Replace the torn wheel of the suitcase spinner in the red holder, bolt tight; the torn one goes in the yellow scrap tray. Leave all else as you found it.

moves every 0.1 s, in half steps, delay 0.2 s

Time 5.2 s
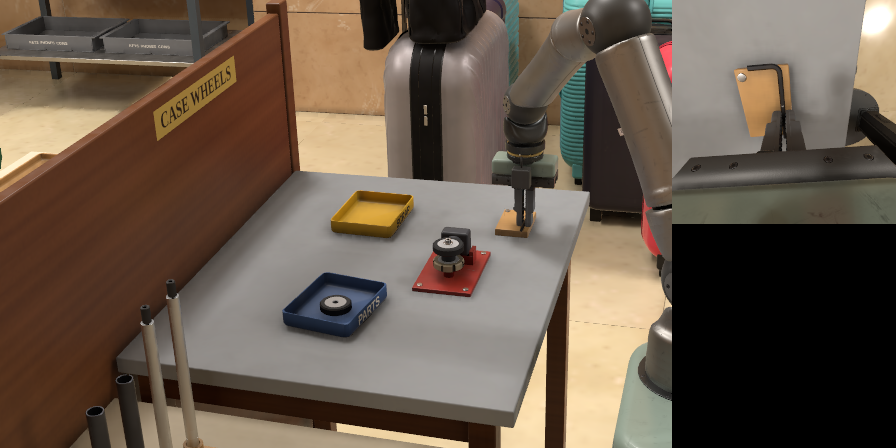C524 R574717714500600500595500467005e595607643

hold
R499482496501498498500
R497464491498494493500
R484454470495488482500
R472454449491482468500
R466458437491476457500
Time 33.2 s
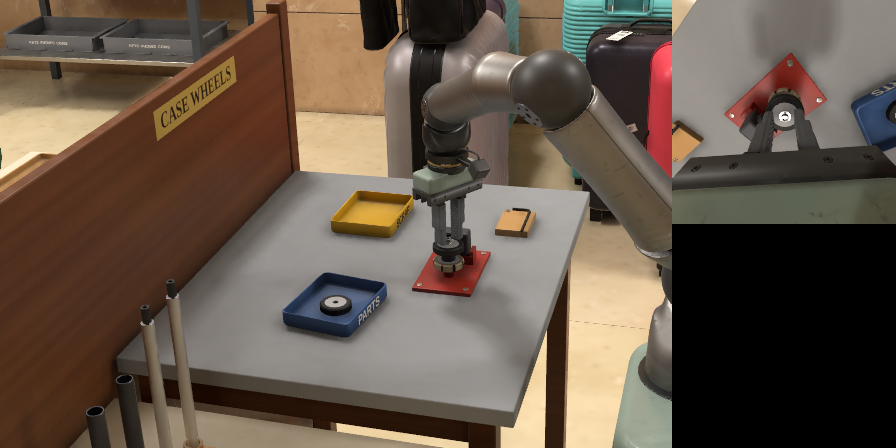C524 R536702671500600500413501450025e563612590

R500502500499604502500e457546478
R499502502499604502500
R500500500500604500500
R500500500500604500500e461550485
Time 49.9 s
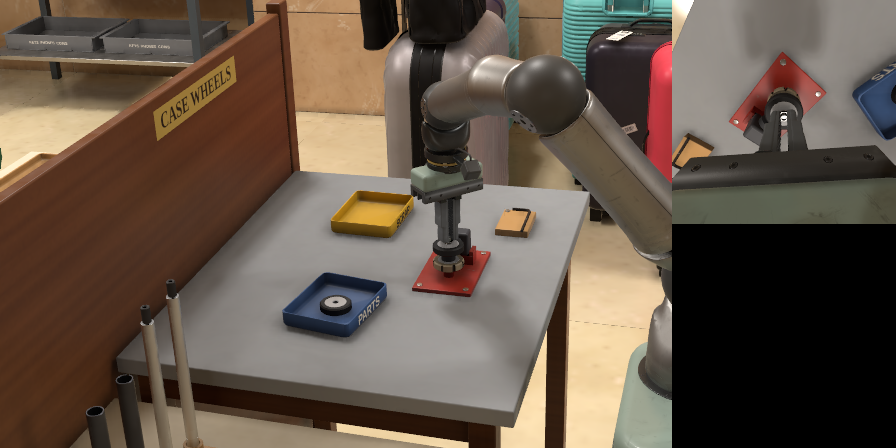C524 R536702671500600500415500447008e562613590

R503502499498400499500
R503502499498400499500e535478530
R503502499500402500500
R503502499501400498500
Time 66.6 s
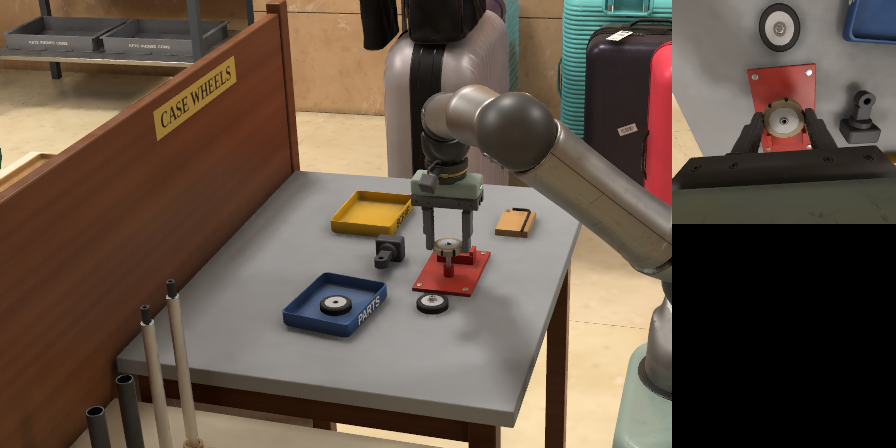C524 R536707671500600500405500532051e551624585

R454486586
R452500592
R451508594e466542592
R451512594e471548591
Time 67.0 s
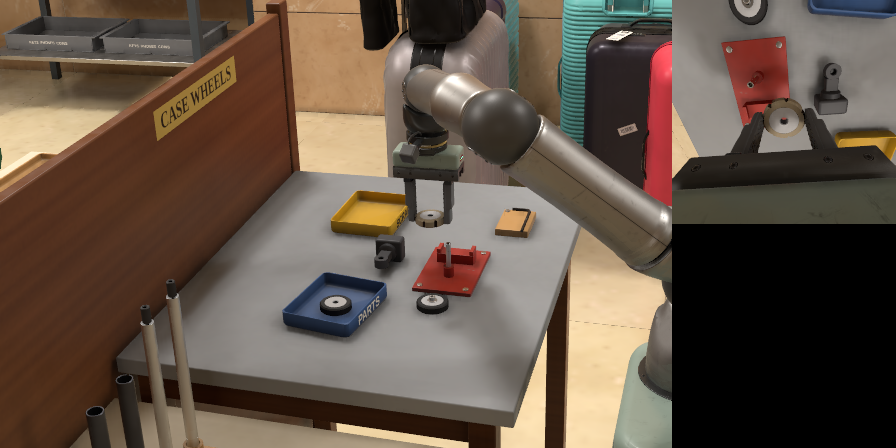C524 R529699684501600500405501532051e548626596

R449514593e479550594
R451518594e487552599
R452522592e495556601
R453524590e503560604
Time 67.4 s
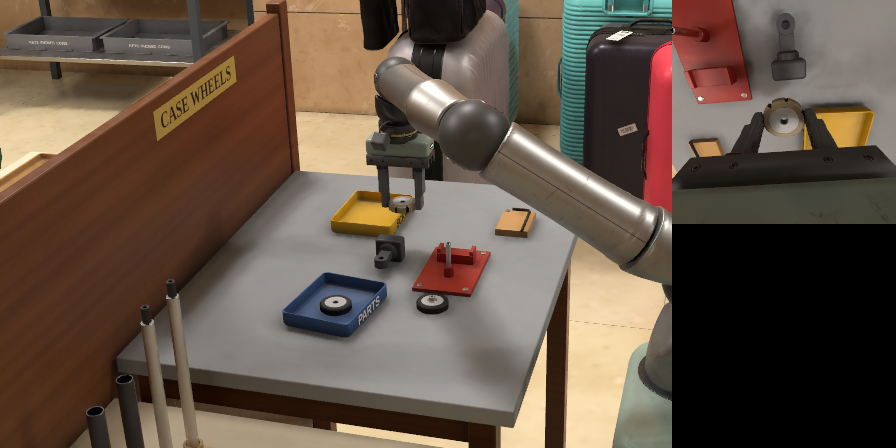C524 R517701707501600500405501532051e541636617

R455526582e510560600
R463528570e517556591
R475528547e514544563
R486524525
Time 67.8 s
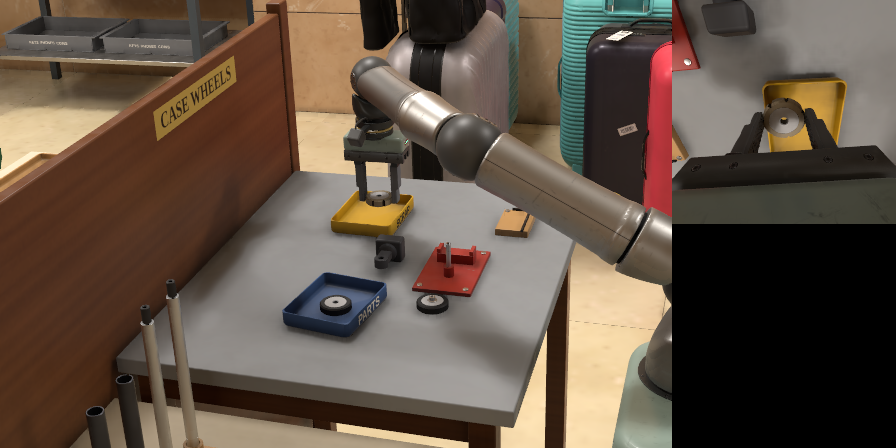C524 R508706726501600500405501532051e542649640

R491512510
hold
R500500500
hold
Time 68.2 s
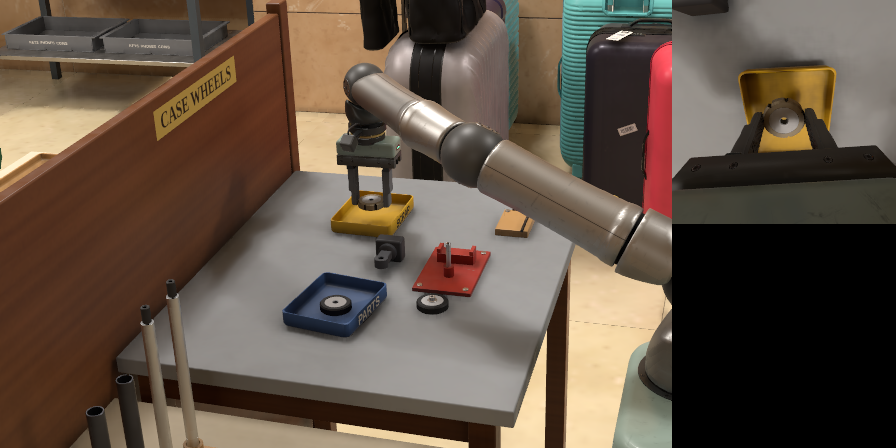C524 R505711731500600500405500532051e544656650

R500502500
R501512498
R502524494
R499532496
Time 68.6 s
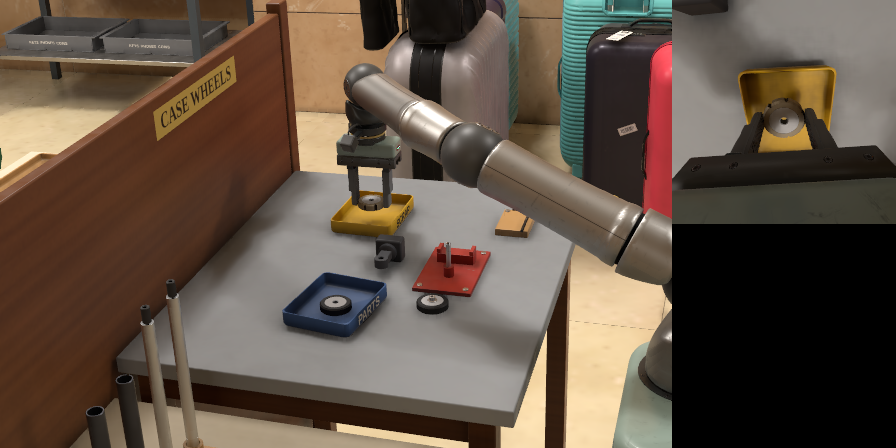C524 R505711731500600500405500532051e544656650

R501532498
R500524500
R500516500
hold
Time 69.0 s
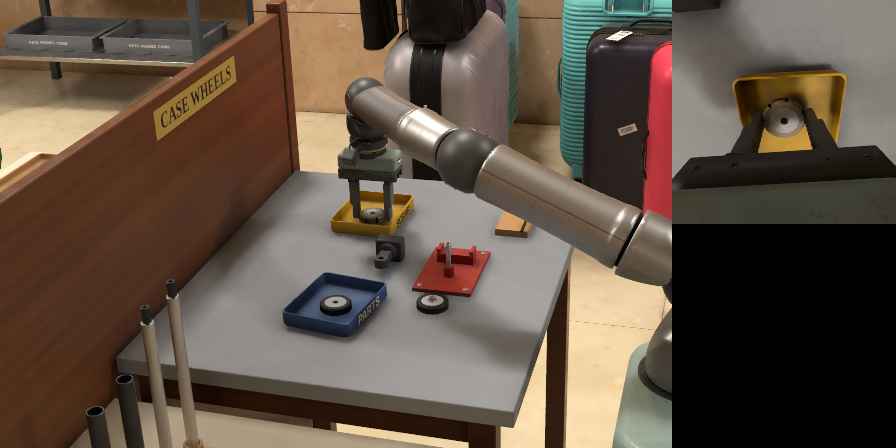C524 R505718730500600500405500532051e543658648

R500504500500500500510
R500500500500500500509
hold
hold
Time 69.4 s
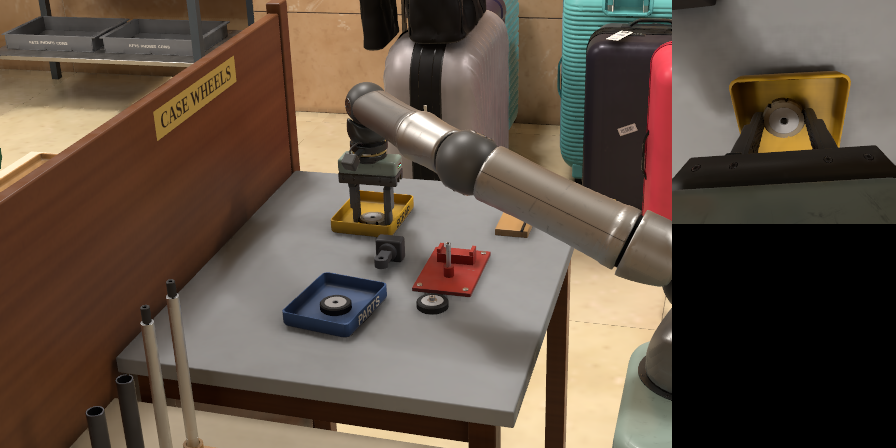C524 R505719730500600500405500532051e542659648

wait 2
R500482500
R497464495500500500506
R494450473
R489448448
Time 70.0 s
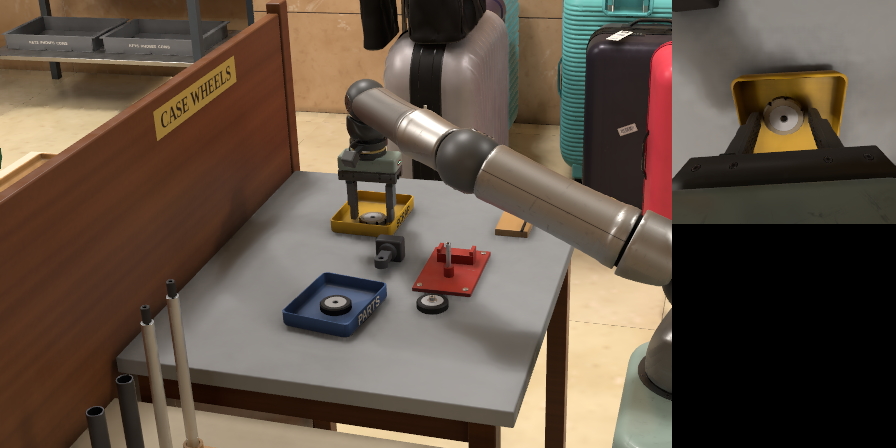C524 R505716730500600500405500532060e543658648

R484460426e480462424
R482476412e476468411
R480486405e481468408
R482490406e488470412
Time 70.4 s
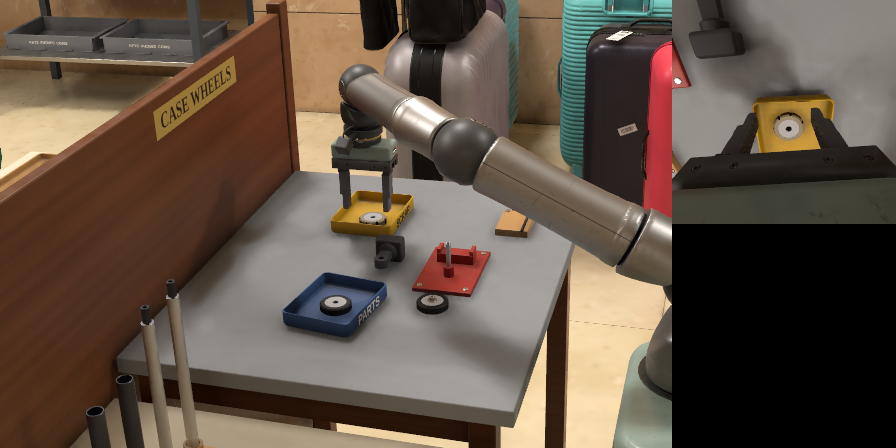C524 R502707717500600500405500532066e540650637

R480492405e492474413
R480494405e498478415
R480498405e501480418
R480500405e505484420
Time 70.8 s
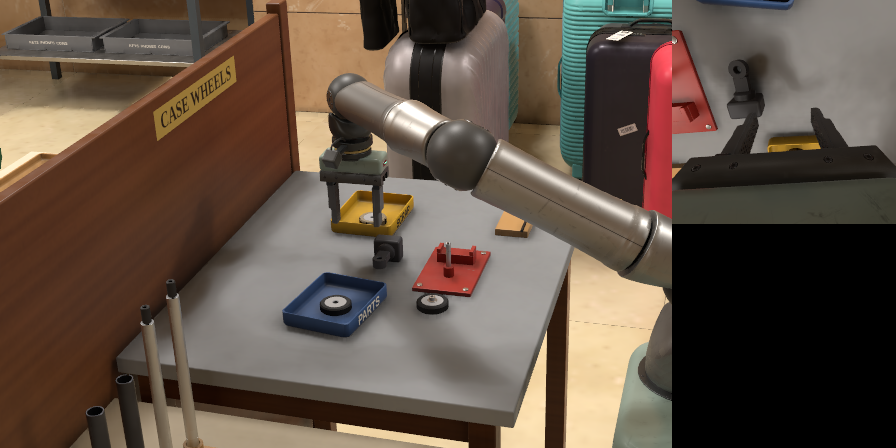C524 R497705696500600501405500532066e537643617

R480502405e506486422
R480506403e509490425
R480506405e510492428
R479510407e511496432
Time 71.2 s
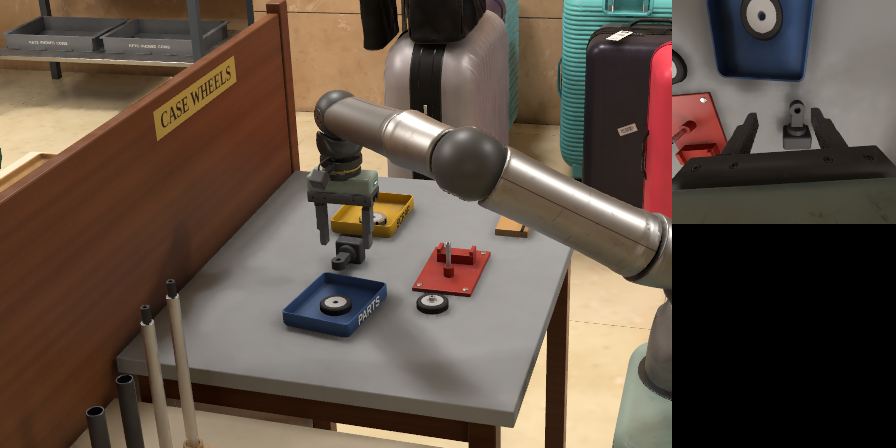C524 R493705675500600500405500532066e538639599

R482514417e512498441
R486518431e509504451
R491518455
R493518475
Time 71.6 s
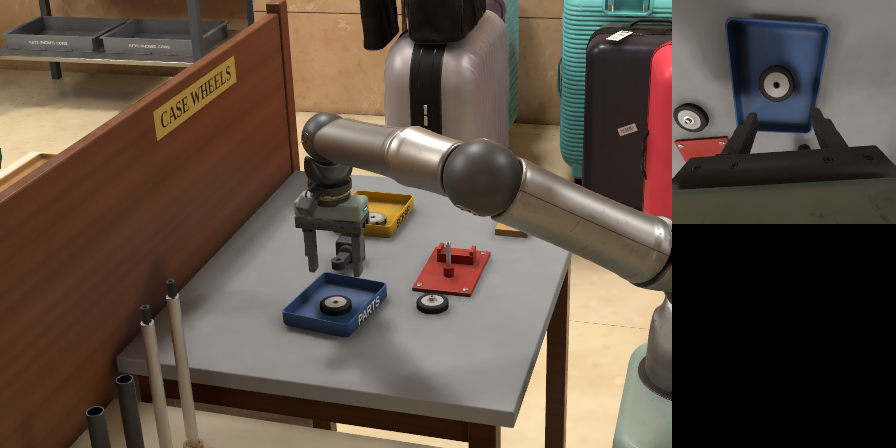C524 R488708655500600501405500532066e540638583

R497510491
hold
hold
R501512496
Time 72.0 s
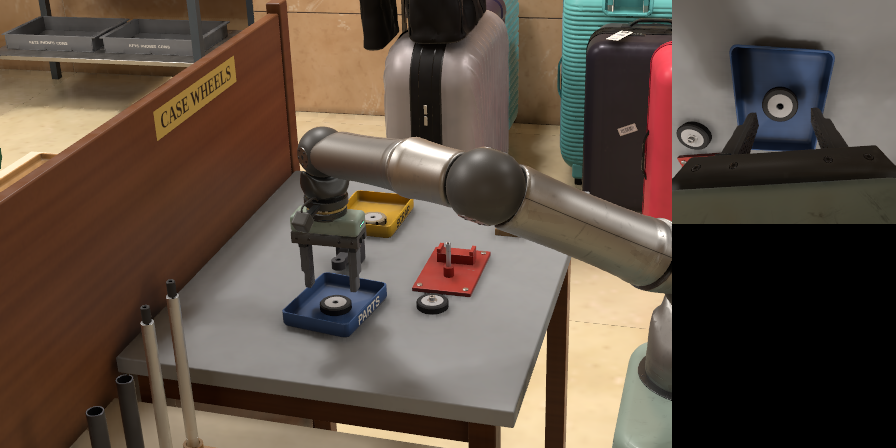C524 R487711650500600501405500532066e541639578

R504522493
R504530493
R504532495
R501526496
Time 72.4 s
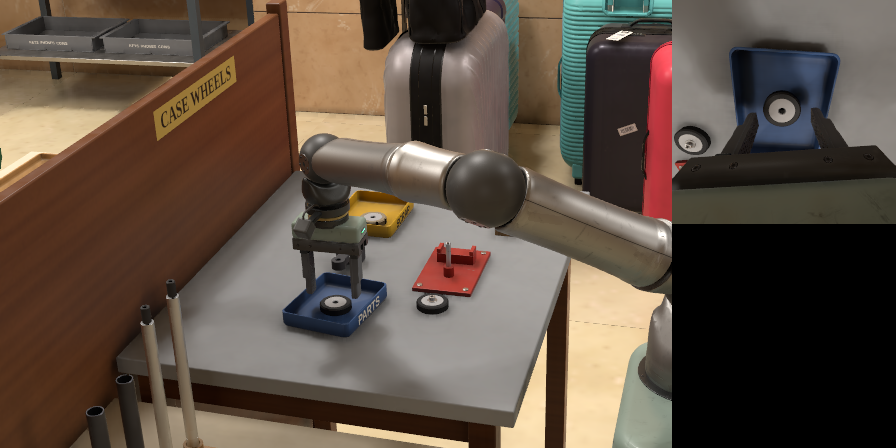C524 R488713650500600500405500532066e541640578

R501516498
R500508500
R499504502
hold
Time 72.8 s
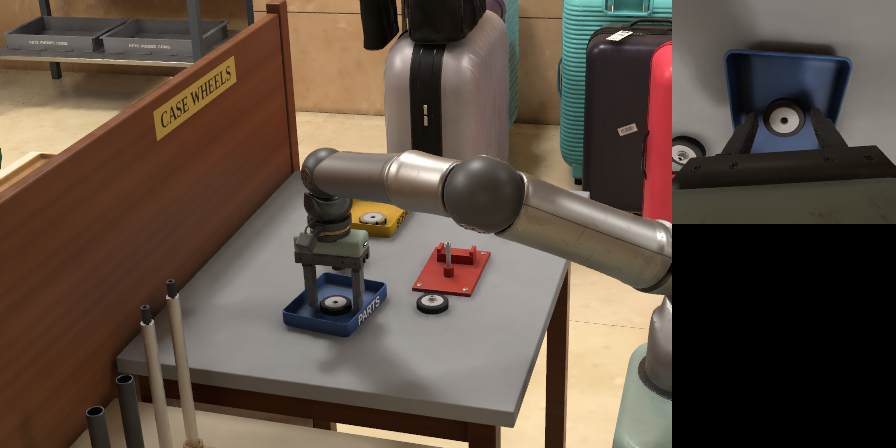C524 R488719649500600500405500532066e540641577

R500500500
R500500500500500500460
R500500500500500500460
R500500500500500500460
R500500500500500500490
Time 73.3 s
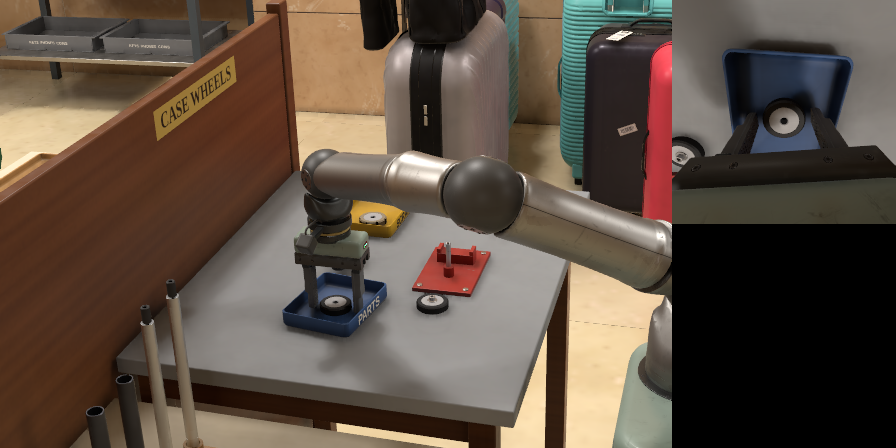C524 R488719649500600500405500532066e540642577

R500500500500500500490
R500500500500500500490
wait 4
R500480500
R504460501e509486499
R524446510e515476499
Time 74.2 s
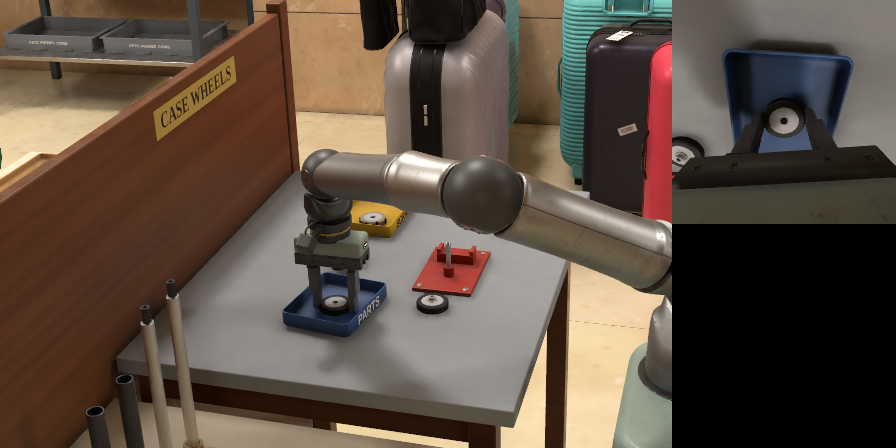C524 R488719649501600500405500532050e540642577

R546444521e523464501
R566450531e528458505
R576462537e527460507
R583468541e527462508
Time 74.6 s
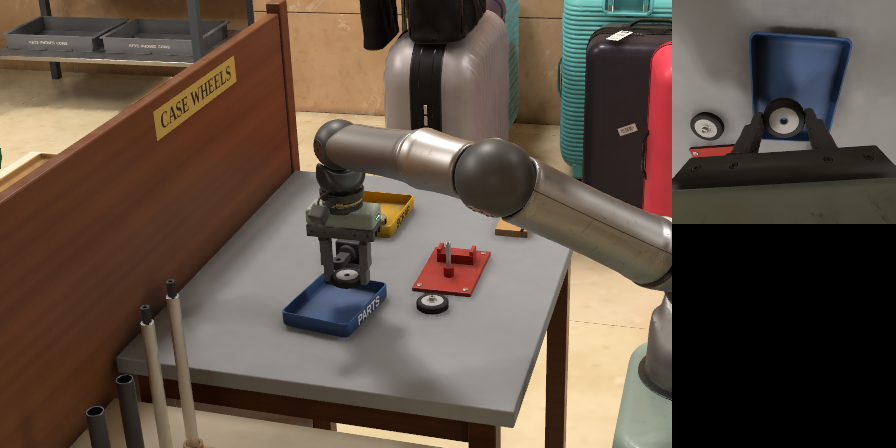C524 R495707652500600500405500532050e543636577

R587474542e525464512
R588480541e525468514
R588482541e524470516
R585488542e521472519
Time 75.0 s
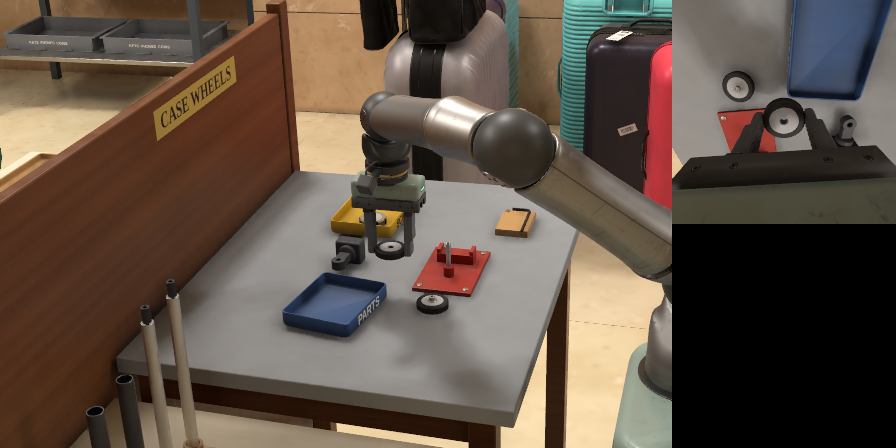C524 R514701661500600500405500532050e550627579

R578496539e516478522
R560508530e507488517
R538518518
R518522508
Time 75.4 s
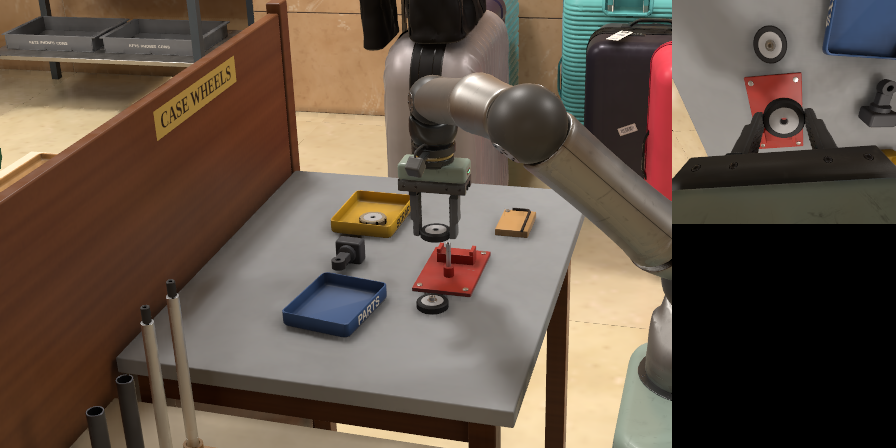C524 R532699669500600500405500532050e555621583

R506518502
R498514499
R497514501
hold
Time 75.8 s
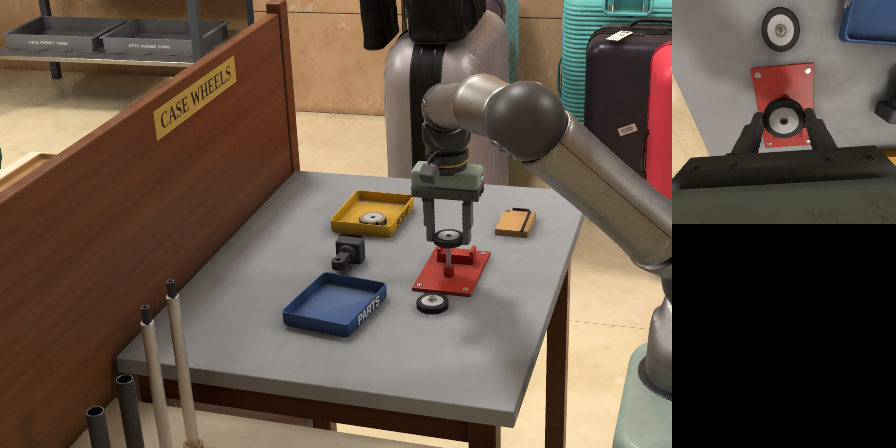C524 R536703671500600500405500532050e554621585

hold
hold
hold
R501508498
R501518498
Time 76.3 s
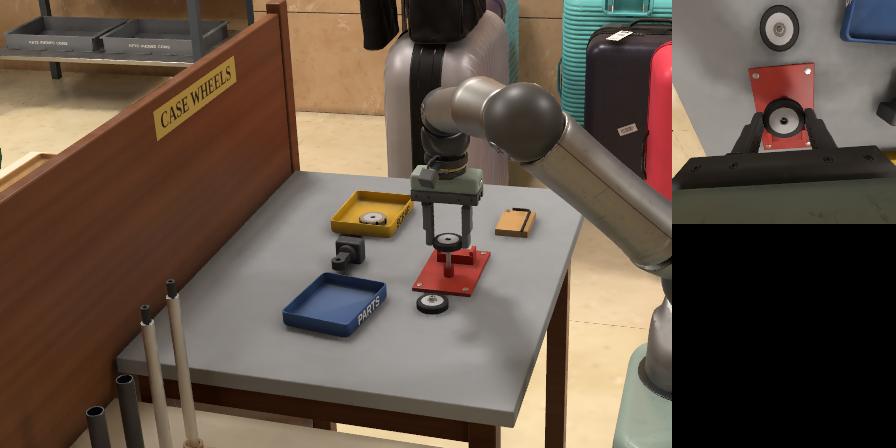C524 R536704671500600500405500532050e554621586

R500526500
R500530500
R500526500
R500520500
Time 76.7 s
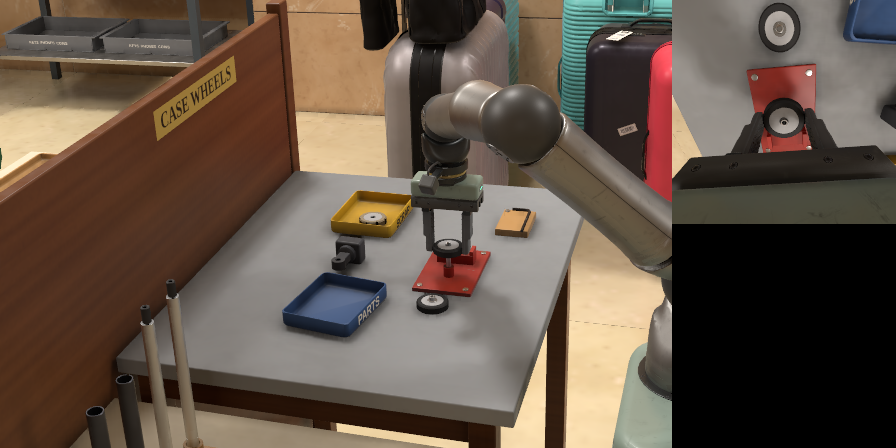C524 R536708671500600500405500532050e553622586

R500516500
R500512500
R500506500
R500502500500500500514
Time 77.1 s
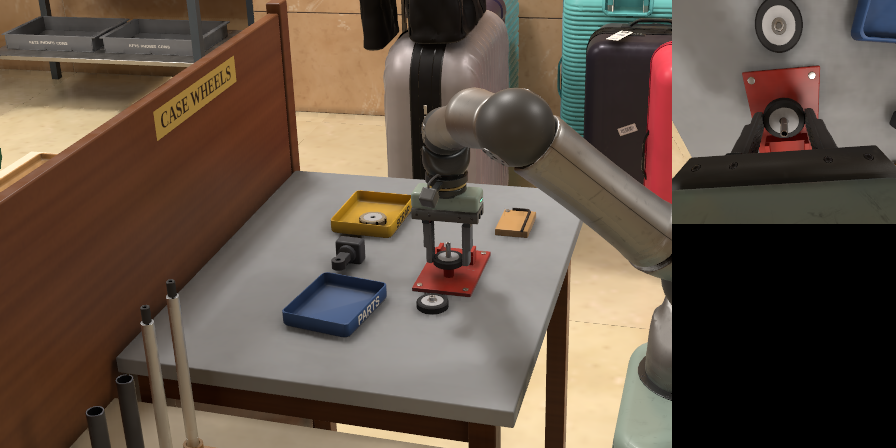C524 R536713671500600500405500532050e551623587

hold
hold
hold
hold
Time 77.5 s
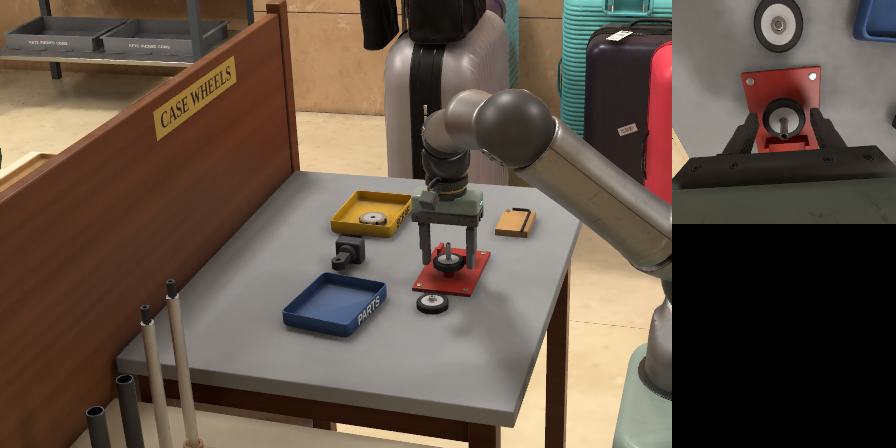C524 R536714671500600500405500532064e551624587

hold
R500482500e502498494
R499460502500500500503e509492492
R494438506e516486497
R483428515e513486506
R461446538e490504530
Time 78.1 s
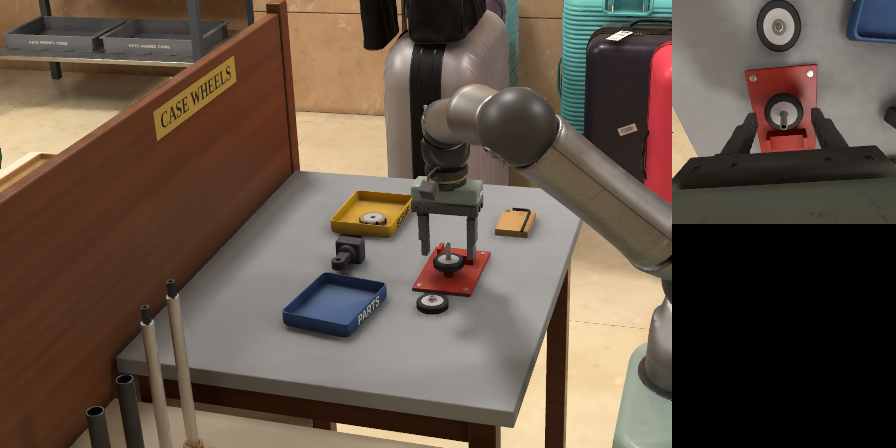C524 R536708671500600500405500532067e552623586

R439476558e467524557
R430502568e457538568
R432516569e459544571
R439528560e463546564
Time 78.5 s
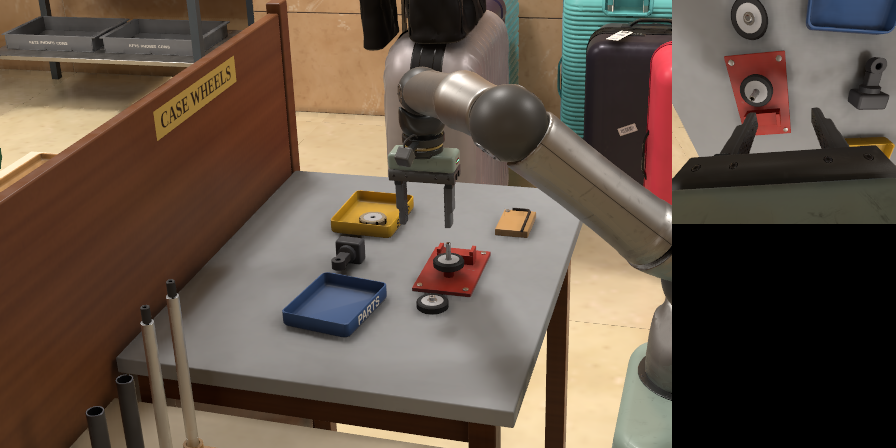C524 R525698681501600500405501532067e550624593

R451534547
R468532528
R485528514
R494516505
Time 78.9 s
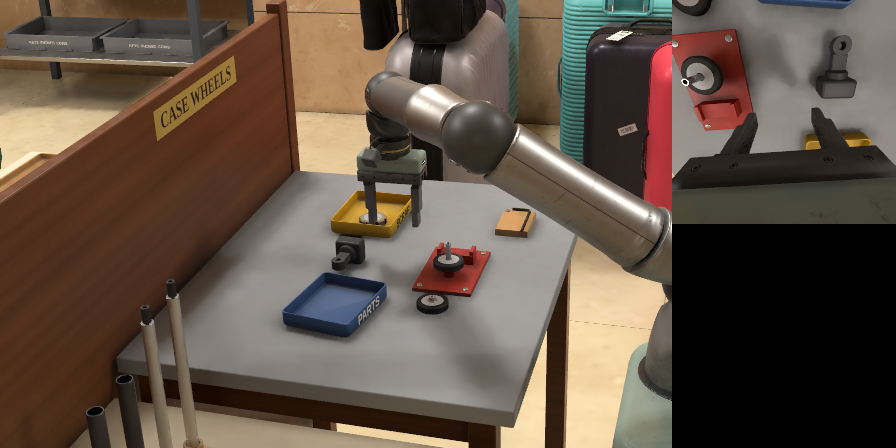C524 R514704693501600500405501532067e542633607

hold
hold
hold
R483496501500502500500
R464494501500504500500
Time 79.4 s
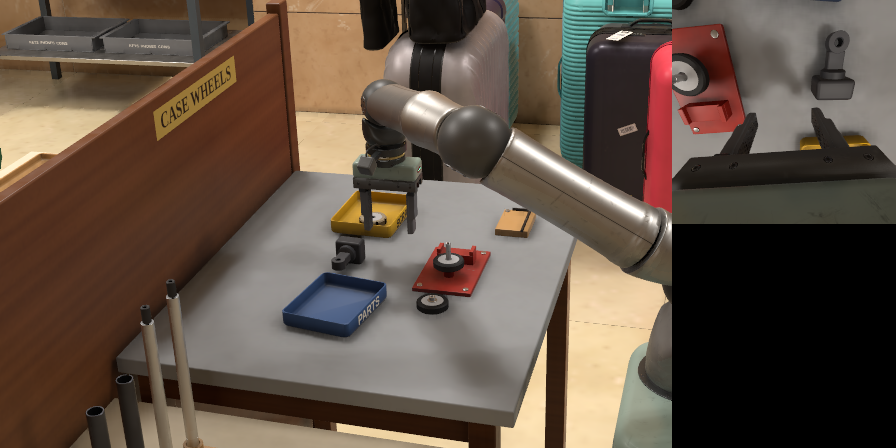C524 R512707694500600500405500532067e541636609

R441502500500508500500
R427512500500510500500e479540519
R439530500500508500500e478542516
R462540501e484534512
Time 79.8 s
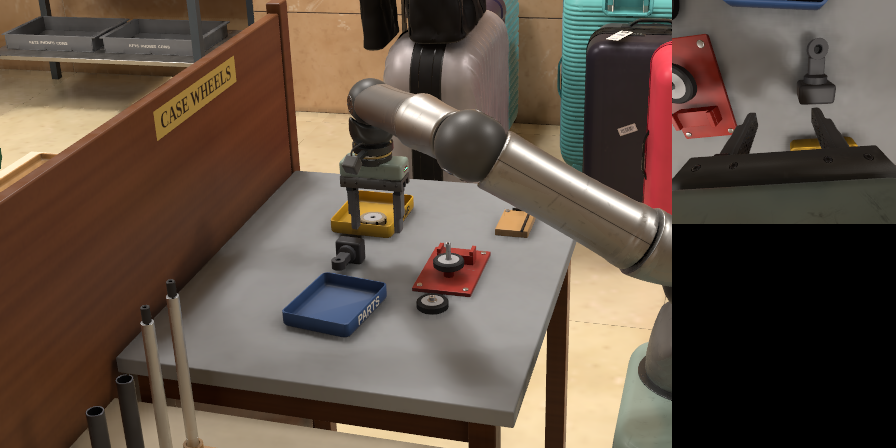C524 R505706694500600500406500535067e539639611

R483534501499502502500
R494524500
R500512500
hold
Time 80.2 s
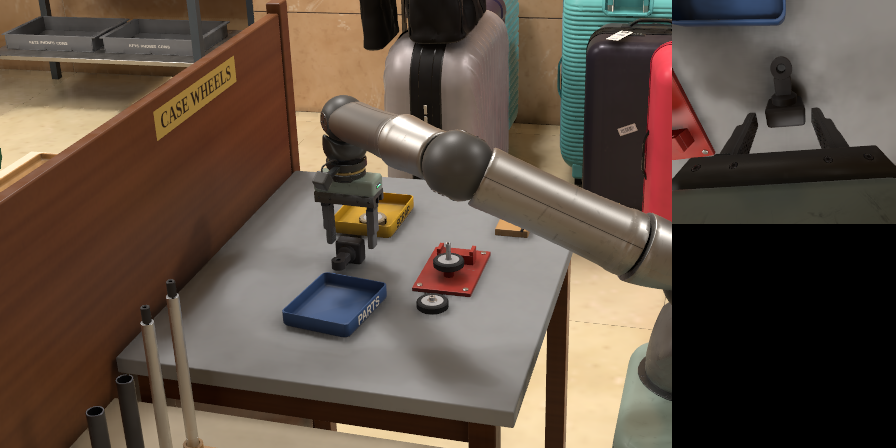C524 R495713694501600500408501539067e535646614

hold
R502500501500500500460
R500500500500500500460
R500500500500500500460
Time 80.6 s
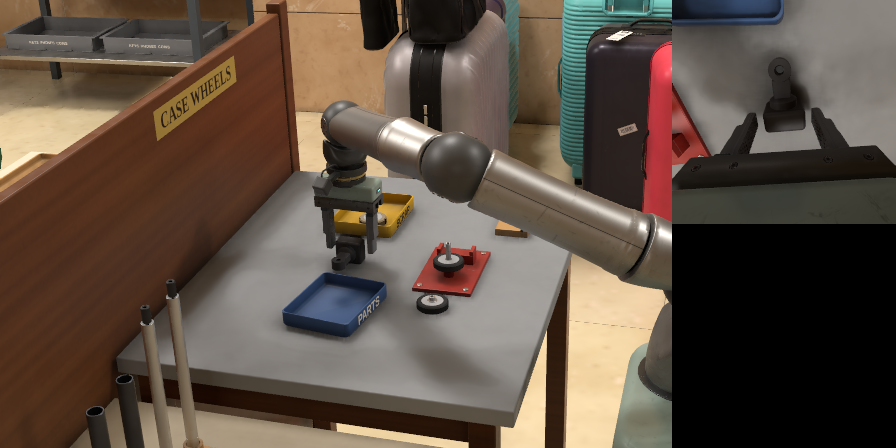C524 R495715694500600500408500539067e535647614

R500500500500500500490
R500500500500500500490
R500500500500500500490
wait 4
R502478501
R506456500
